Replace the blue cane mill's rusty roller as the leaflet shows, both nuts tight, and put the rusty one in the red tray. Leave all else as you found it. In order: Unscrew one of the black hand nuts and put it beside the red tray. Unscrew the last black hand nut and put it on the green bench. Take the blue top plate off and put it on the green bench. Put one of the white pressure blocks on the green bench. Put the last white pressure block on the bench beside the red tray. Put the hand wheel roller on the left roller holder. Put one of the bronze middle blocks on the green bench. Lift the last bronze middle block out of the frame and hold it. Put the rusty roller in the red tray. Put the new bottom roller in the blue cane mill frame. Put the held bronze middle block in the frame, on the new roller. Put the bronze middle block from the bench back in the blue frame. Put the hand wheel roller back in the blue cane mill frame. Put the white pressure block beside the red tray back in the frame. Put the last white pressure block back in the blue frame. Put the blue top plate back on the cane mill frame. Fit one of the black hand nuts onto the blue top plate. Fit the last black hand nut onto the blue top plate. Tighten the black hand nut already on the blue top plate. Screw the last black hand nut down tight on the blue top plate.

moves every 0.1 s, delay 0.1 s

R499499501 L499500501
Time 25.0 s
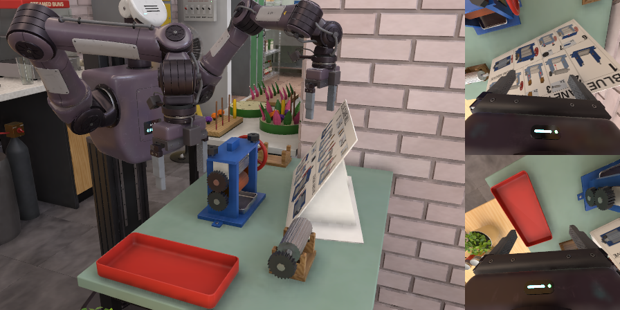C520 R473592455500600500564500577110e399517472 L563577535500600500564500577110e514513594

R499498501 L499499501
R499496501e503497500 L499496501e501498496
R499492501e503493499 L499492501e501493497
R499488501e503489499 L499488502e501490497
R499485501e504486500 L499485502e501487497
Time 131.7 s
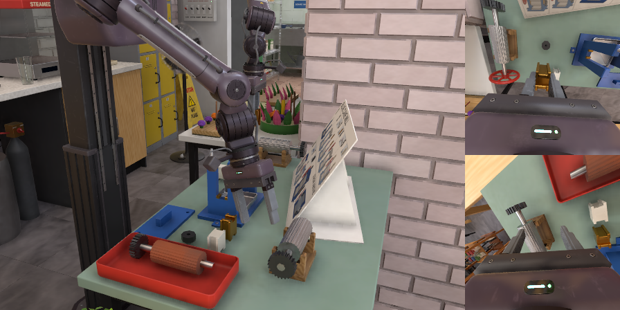C520 R518613447527594478426535558073e443498447 L518589575500600500460500408026e518485641

R527496506497480494500e504506505
R513498503499489496500
hold
hold
hold
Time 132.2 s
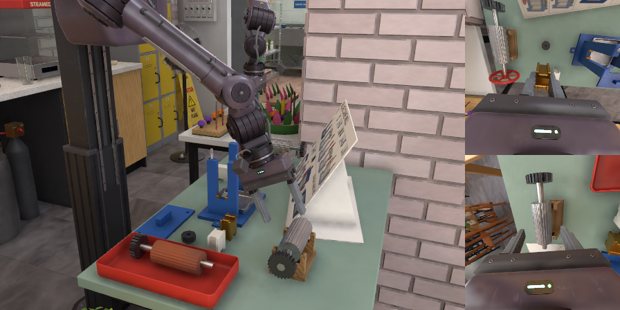C520 R529612449539591483416542535073e444499448 L518589575500600500461500408026e518485641

R504512497
R509525495500501500500
R511530495
R512528495
R508520496
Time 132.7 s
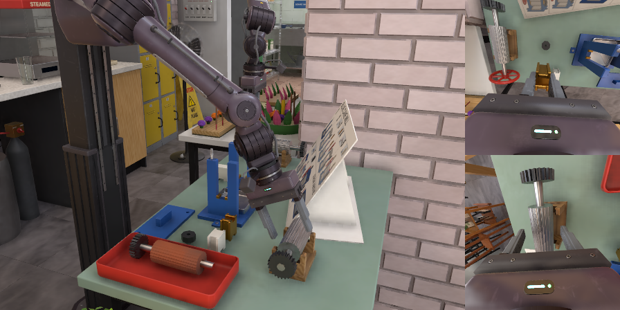C520 R533622447539591483417542536073e448507454 L518589575500600500461500408026e518485641

R503512498
R500505498
hold
hold
hold
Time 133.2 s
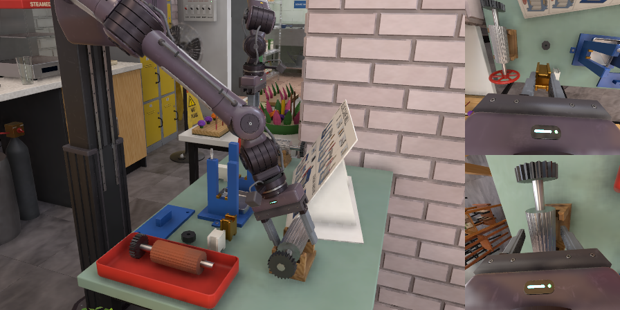C520 R535628445539591483417542536073e451514461 L518589575500600500461500408026e518485641

R498499501500500500460
R498499501500500500460
R498498500500500500460
hold
R498499500500500500460
R498499500501500500460
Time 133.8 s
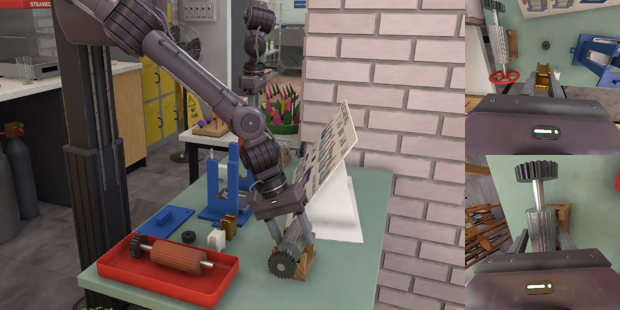C520 R535628446539591483417542536049e451514461 L518589575500600500461500408026e518485641

R498497500500500500490
R498490500500500500490
R498480501500500500490
R497465505500500500500
R491455515501500501500
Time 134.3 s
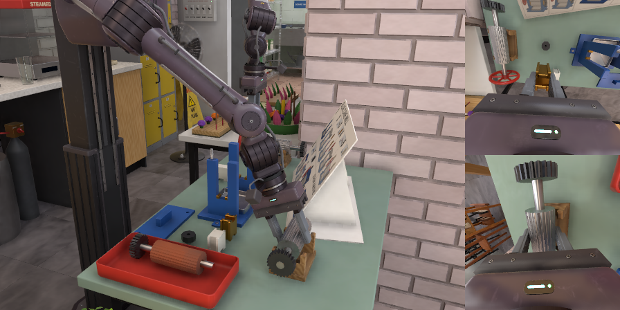C520 R535623446538591483416541536049e450508456 L518589575500600500461500408026e518485641

R484458529502500503500
R480467540503500506500
R478473546503500507500
R478473547503500507500e507485502
R476473548503500508500
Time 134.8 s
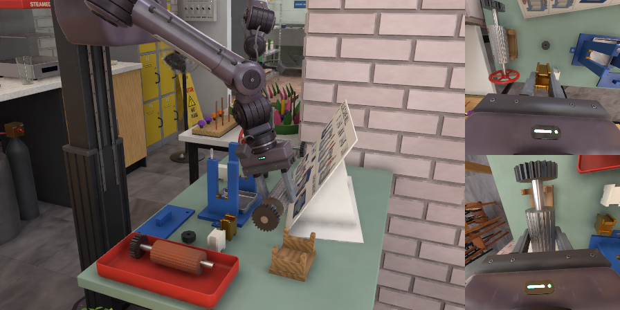C520 R526607462530595487413532538049e447499450 L518588575500600500461500408026e518485641

R476473548503500508500
R476474548504500507500
R475474548504500507500
R474476549503500508500e514494513
R474480550503499508500e517496517
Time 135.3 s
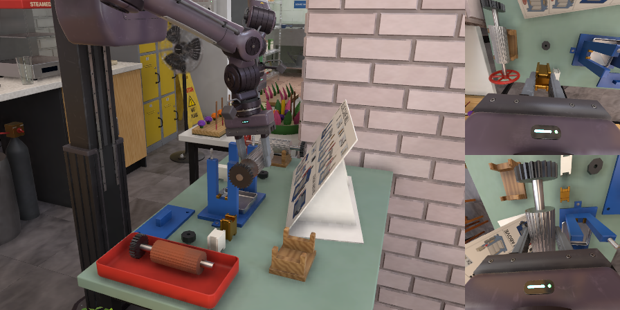C520 R514595488516599493410517540049e450493452 L518589575500600500461500408026e518485641

R475487549504499508500e516499517
R476494546504500508500e515504518
R481501535503500506500e513507517
R487505522501500503500
R493503509
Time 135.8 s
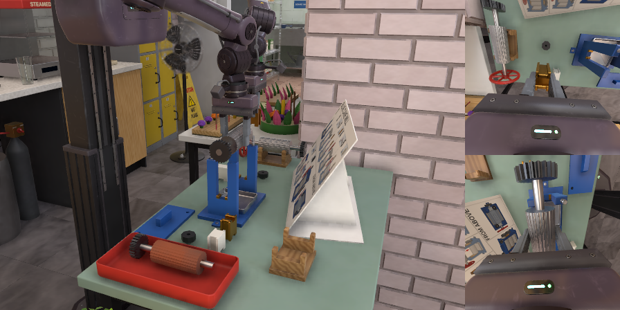C520 R501592513501600499408501540049e458495461 L518589575500600500461500408026e518485641

R497498503
hold
R498496500
R498498500500500500504
R498506500
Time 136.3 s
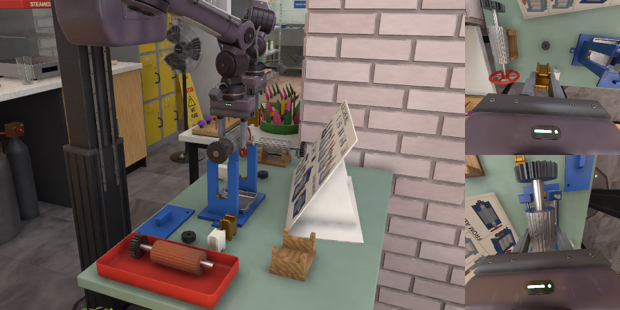C520 R501593515500600500408500540049e459495462 L518589575500600500460500408026e518485641

R497516499500500501500
R497523499
R499525499
R498526500
R498526500
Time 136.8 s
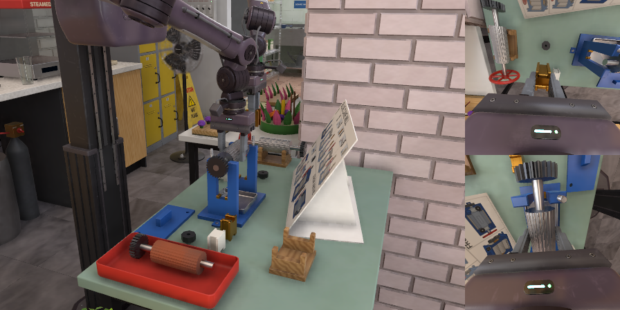C520 R501605515499600500408499540049e459501464 L518589575500600500461500408026e518485641

R498526500
R498525500e502513511
R498524500e502512512
R498521500e502513512
R498515499e502509509
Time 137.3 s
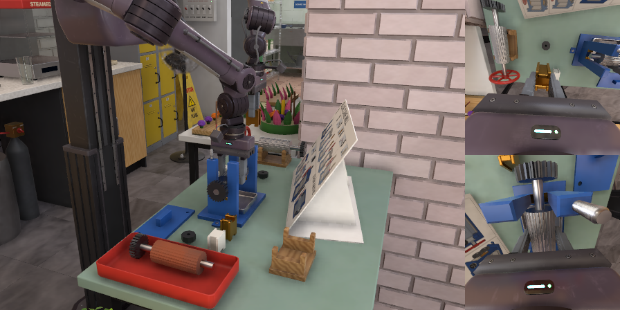C520 R500623515499600500408499540049e459512471 L518589575500600500461500408026e519485641

R499507499
R499500500
hold
hold
hold
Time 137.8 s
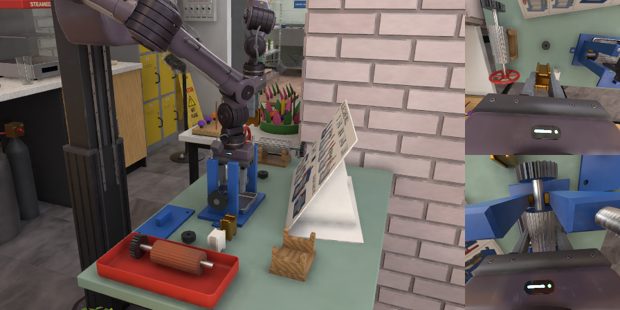C520 R500627515499600500408499540049e459513472 L518589575500600500461500408026e519485641

R498501499500500500521
hold
hold
hold
hold
R498500500
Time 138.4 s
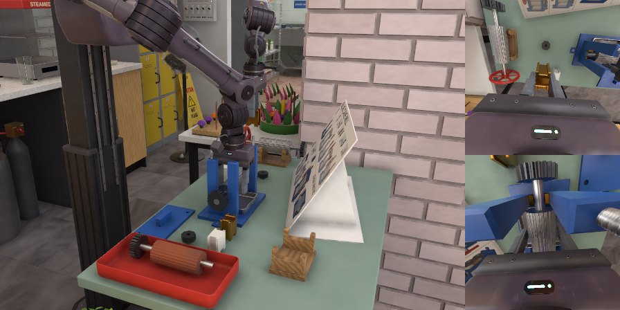C520 R501627515499600500408499540068e459513472 L518589575500600500461500408026e519485640

hold
hold
R498495499
R498487499
R499478499
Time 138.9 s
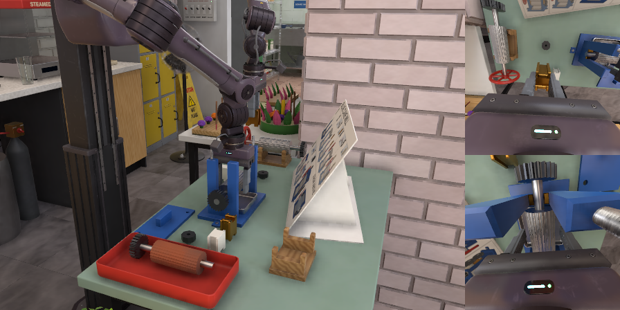C520 R500626515499600500408499540070e459513472 L518589575500600500461500408026e519485641

R499471500
R498463498
R497456494
R498452487e496472482 L497496494
R497452480500500500500e492470479 L494494483
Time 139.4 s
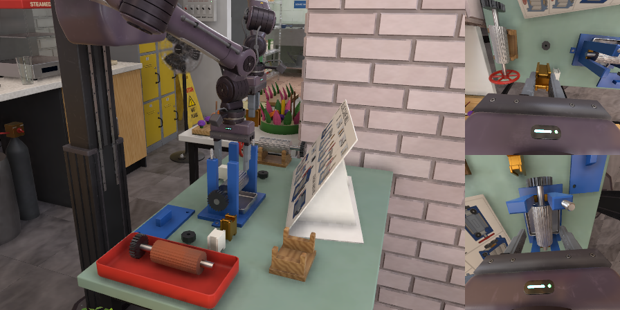C520 R500604512500600500408500540070e458500462 L518588574500600500461500408026e519485640

R496456471e487473477 L492492470
R496464463e483476476 L489490459
R496485460 L488488452
R496515462 L487487450
R496537467 L487487451
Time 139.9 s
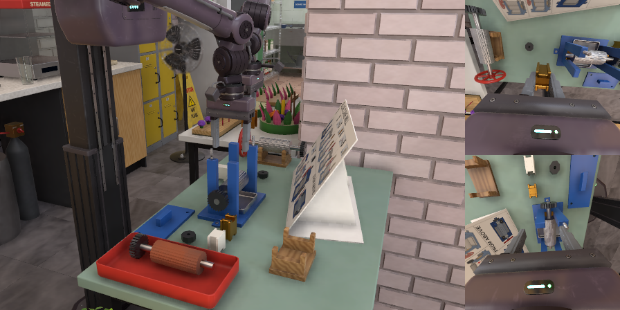C520 R499591495500600500408500540070e450491452 L513584555500600500460500408026e525485623

R497546472 L488489454
R497546475 L490491462
R497544476500501499500e497521503 L492494472
R497537480e499516504 L494496484
R498527487 L497497494
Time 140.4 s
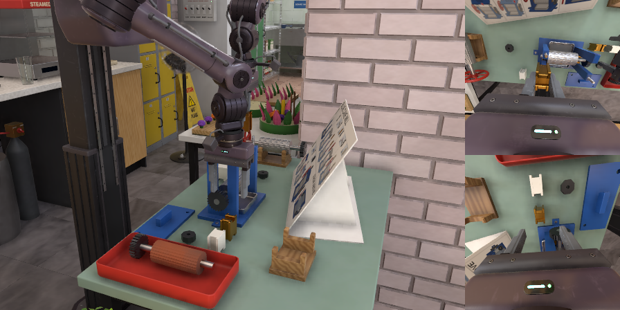C520 R498615480499600500409499540070e446501450 L508580534500600500461500408026e527485601

R498515493
R499505498
hold
hold
R499499500
hold
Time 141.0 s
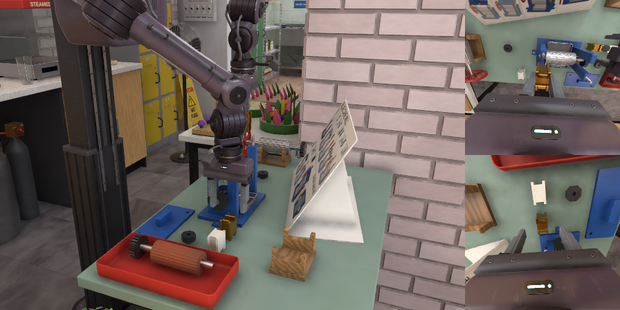C520 R498621477500600500409500540070e446505451 L508580533500600500461500408026e527485599

hold
L499498502
hold
hold
hold
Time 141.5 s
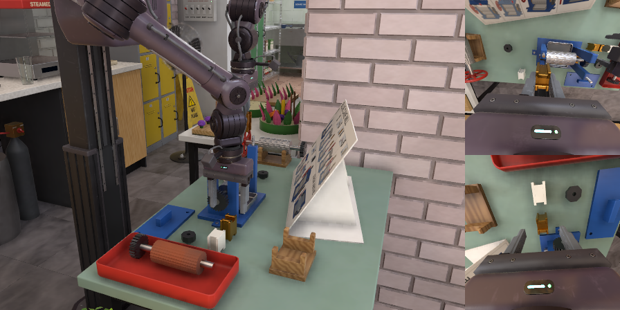C520 R498621477500600500409500540070e446505451 L508580534500600500461500408026e527485599

R499510501500499500500 L499508500500499500505
R499520501 L500517500
R499522501 L499523501
R499518501 L500524500
R498513501 L499525501e498513493
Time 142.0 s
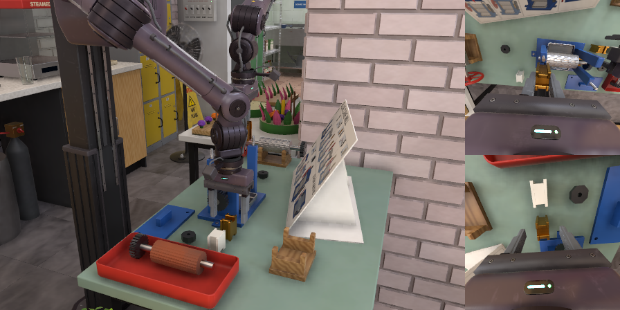C520 R498629477500600500408500540070e447509454 L508589533500600500461500408026e527489598

R498509500 L499525501e498512494
R499505500 L498526501e498513494
R499501501 L499525501e497515493
L499525501e497514494
L499525501e496515493
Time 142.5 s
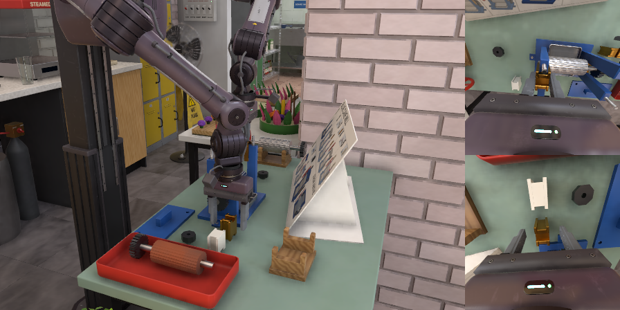C520 R498633477500600500408500540070e447512456 L509604533500600500461500408027e526496595

L499523501e496514493
L499519500e496512493
L499514500e497509495
L499508501e498505497
L499503501
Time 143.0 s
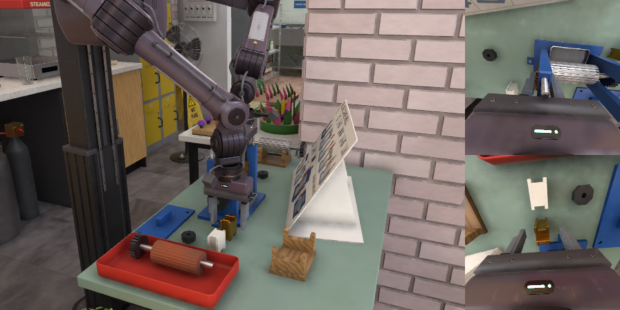C520 R498633477500600500408500540070e447512456 L509615533500600500461500408027e524503592

hold
hold
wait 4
R500499501
hold
R499499501
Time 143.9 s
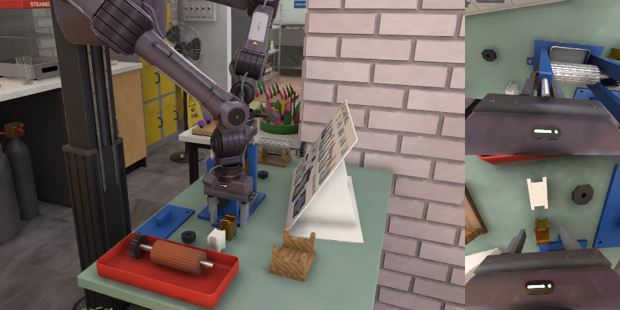C520 R498633477500600500408500540070e448512456 L509615533500600500461500408027e524503592

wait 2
R499499500500500500460 L499501501500500500540
R499499500500500500460 L499501501500500500540
R499499500500500500460 L499501501500500500540
L499501501500500500540
R499499500500500500460 L499500500500500500534
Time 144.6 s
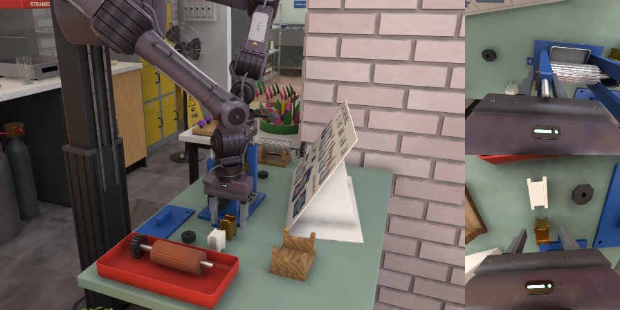C520 R498633477500600500408500540052e447512456 L509616533500600500461500408050e524503592

R499499501500500500460
R499499501500500499463 L499499501
hold
hold
hold
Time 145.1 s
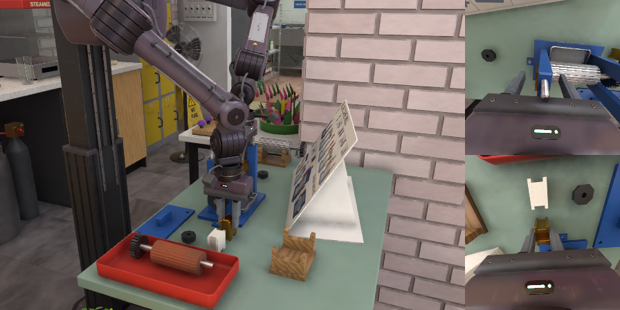C520 R498633477500600500408500540026e447512456 L508616533500600500461500408070e524503592

R499497501 L499492501
R499492501 L499477501
R500480500 L499462500
R499467501 L498453501
R499458501 L501454508
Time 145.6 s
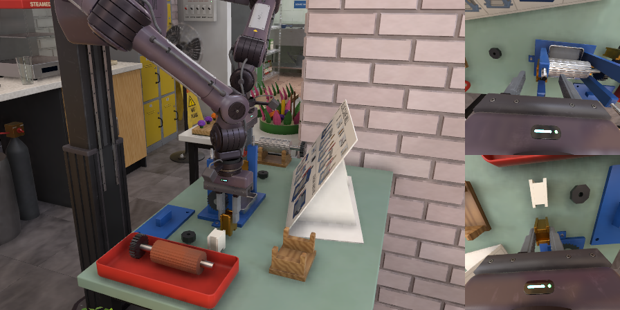C520 R498628477500600500408500540026e446510454 L509604533500600500461500408070e525499594

R499455501500501500500e499475489 L506464520
R499454505500508501500 L513482533e503484533
R498452512500520501500 L518502543e500493539
R497451519500533500500 L519513549e497499544
R496452524500544500500 L519516550e494501543
